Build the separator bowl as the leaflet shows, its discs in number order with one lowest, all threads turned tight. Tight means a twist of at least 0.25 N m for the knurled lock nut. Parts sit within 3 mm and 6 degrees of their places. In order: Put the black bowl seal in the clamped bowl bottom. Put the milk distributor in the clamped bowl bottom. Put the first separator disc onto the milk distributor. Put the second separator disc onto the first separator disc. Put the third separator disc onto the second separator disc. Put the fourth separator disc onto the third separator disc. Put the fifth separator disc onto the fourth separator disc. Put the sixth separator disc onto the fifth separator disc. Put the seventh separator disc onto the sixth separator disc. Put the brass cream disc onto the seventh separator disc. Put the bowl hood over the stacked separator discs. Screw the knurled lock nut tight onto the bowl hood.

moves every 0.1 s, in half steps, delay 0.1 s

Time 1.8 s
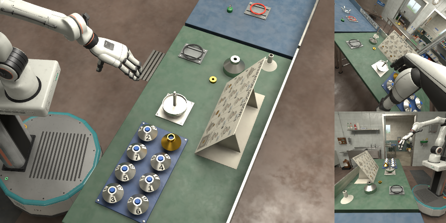C555 R440841539500600500600500492136t521485675i530648677m506649678r482650673l460647646e306763560

hold
B501503498
B502510493
R501500502 B505519486
B508529479
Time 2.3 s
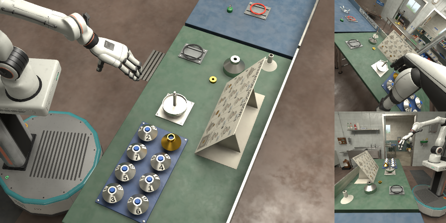C555 R441841539500600500599500490136t521485675i530648677m506649678r482650673l460647646e308763564

B510537473
B512545467
B514552462
B516557457
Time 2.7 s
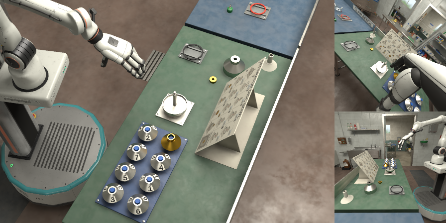C555 R446841545500600500598500480136t521484675i530648677m506649678r482650673l460647646e316763582

B518560455
B519563453
B519565452
B519565451
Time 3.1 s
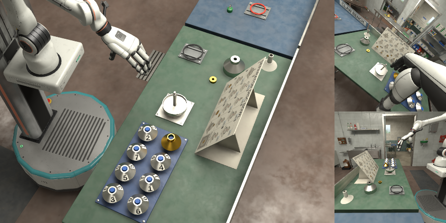C555 R453841551500600500594500466136t521484675i530648677m506649678r482650673l460647646e330763607

B518563453
B517559456
B516556458
B514549463
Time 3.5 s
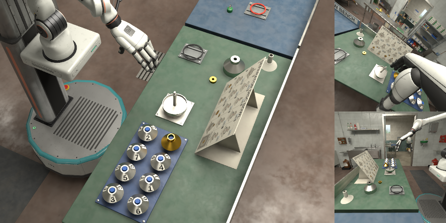C555 R462841557500600500589500454136t521484675i530648677m506649678r482650673l460647646e347763628

R497498497 B512543468
B509536474
B507527480
B505517486
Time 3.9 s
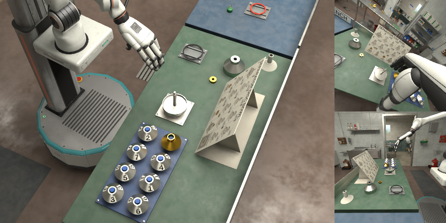C555 R467841559500600500584500446136t521484675i530648677m506649678r482650673l460647646e359763640

B502507494
hold
hold
hold
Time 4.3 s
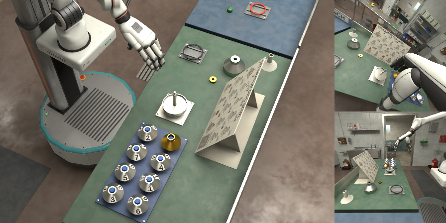C555 R467841559500600500584500445136t521484675i530648677m506649678r482650673l460647646e360763642

hold
hold
Ri498500500m500482499r500493501l500499500
Ri495500500m500444485r500461498l502479508
Ri493500499m502421452r502417467l507436502
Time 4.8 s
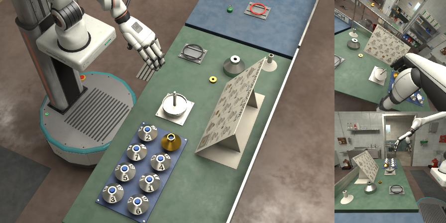C555 R468841559500600500584500445136t521485675i529648677m506637677r482645673l460645647e360763642

Ri494500499m503438433r503420431l510413467
Rm503472447r503455428l507436435
Rr501491457l503477442
Rm500499493r501500487l500500470
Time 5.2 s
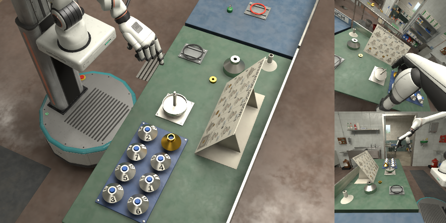C555 R468841559500600500584500445100t521484675i522648676m509562609r486556601l470553602e360763642

Rm500500498r500500497l501500494
Rr500500498l501500497
hold
hold
hold
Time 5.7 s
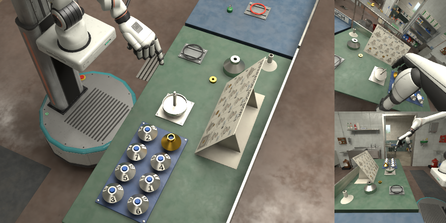C555 R468841559500600500584500445100t521484675i522648676m509562605r486557594l470555585e360763642

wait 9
R523502510504498495500t500503501i500490502
R550506521507500488500t500508501i500488502
R565510527514508473500t500511501i500490501
R567514531522520459500t500506500
R563516533527528452500t500505500
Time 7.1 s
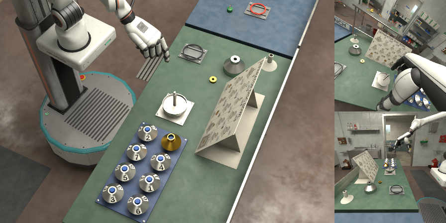C555 R479843564514599507581493442084t522494677i522636678m509562605r486557594l470555585e362763640

R563520536528532454500
R564524542529536459500
R566530549528536464500
R563536556525534468500
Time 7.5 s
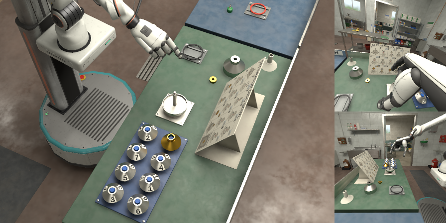C555 R495847573546587520561485422080t522497677i522636678m509562605r486557594l470555585e362763638

R556540559521532476500
R542536553518524481500
R532532550516520482500
R528534552515518481500
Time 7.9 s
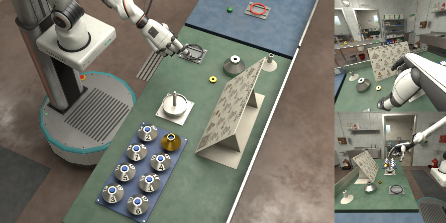C555 R507855585564574520540489409080t522497677i522636678m509562605r486557594l470555585e367762634

R526542561518522481500
R523552568522528484500
R513558571519532489500
R504558569515532494500
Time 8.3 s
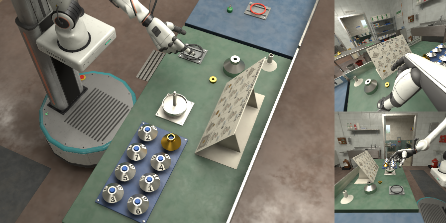C555 R513865598576563515521498402080t522497677i522636678m509562605r486557594l470555585e377763632

R497558566511532499500
R491560567506534502500
R487564569504536505500
R486576567499528512500
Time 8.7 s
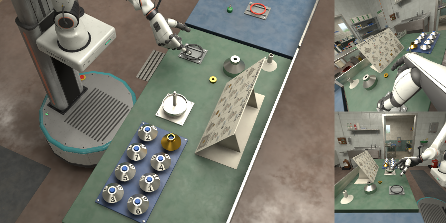C555 R511878612579562498494504400080t522497677i522636678m509562605r486557594l470555585e393765637

R488588564495516516500
R492576547496506515500
R494554528499498512500
R496528512
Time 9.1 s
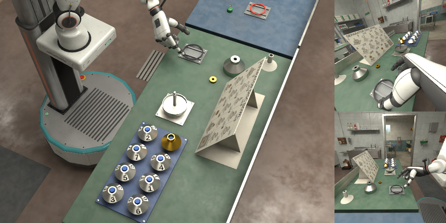C555 R509895624572568486482499402080t522497677i522636678m509562605r486557594l470555585e408772646

R498508503500496503500
hold
hold
hold
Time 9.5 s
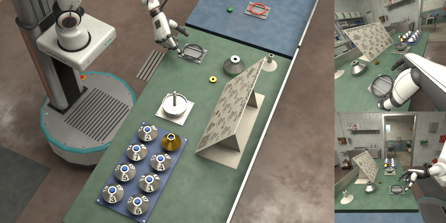C555 R508897625570570488484498401080t522497677i522636678m509562605r486557594l470555585e408772646

hold
hold
R497496498
hold
hold
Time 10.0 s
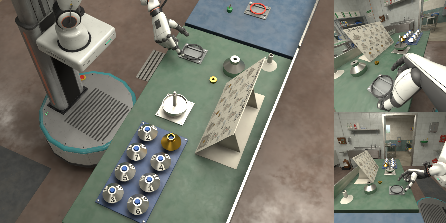C555 R508897625570570488485499401080t522497677i522636678m509562605r486557594l470555585e408772646

hold
R515516494
R530532490
R536538490499500502500
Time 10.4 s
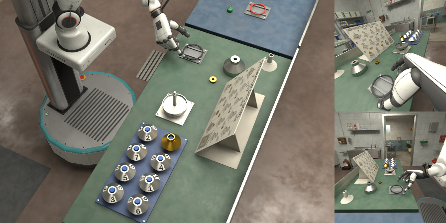C555 R512901624570570488485498401080t522497677i522636678m509562605r486557594l470555585e412774646

R531532489
R526526490
R518518493
R507508498
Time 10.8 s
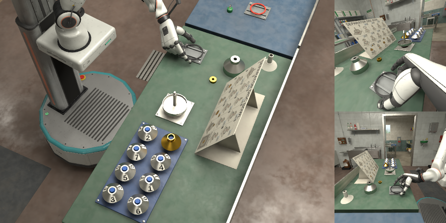C555 R518907622570571488485498401080t522497677i522636678m509562605r486557594l470555585e420779647

hold
R498498499
hold
Rt500503500i500495500
Rt500509500i500489500
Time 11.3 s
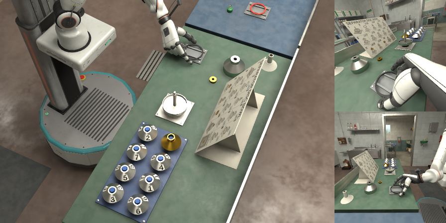C555 R518908622570571488485498401079t522498677i522634678m509562605r486557594l470555585e421780647

Rt500512500i500487500
Rt500510500i500493501
Rt499500500
Rt500499500i500497500m500500498r500501498l500500498
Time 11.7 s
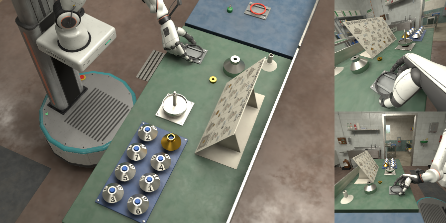C555 R518908622570571488485498401064t521508677i522624678m509562605r486557594l470555585e421780647

Rt500500501i500496500m500500496r500501497l500501497
Rt500502500m500500496r500501497l500501497
Rt500503500m500500497r500500497l501501497
Rr500500498
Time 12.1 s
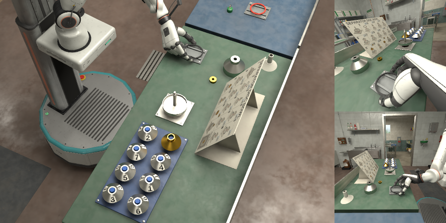C555 R518908622570571488485498401062t521508677i522621678m509562601r486557589l470557581e421780647

Rt500502500i500498500m500500499
hold
Ri500498500m500500499
R498494499t500502500i500498500
R498468499i500498500
R497438498t500502500i500498500
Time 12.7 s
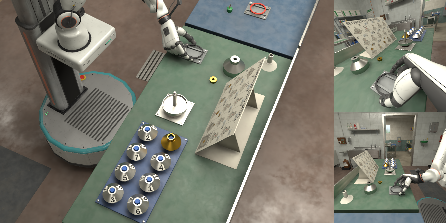C555 R518905622570570488485498401060t521509677i522619678m509562600r486557589l470557580e419778647

R495412491500502500500t500502500i500498500
R493396482500506500500
R490394470500510500500m500500501
R489404456500512500500r500500501l500499501
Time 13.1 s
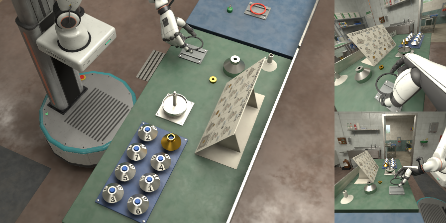C555 R517884618569571485481498402059t521510677i522618678m509562600r486557589l470557580e405770642

R485420435498514499500i500502500m500500502
R479438416498516499500i500499500
R476462403500516500500i500502500m500500502r500500501l501500501
R474478396500516500500i500498500
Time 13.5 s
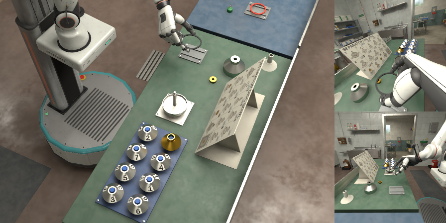C555 R513871601567571478470498405059t521510677i522619678m509562602r486557590l470556582e395766636

R472492395498516499500r500500501
R472498395498516499500r500500501
R473498395498516499500
R471498394497516500500m500500501l500500501
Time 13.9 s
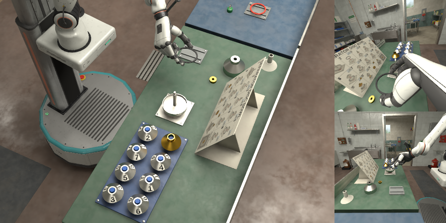C555 R507870578564571471460499408058t521510677i522618678m509562603r486557591l470556582e394766632

R471498394497516500500
R471498394498516499500i500503500
R471500394498514499500i500499500
R473502395497512500500i500503500
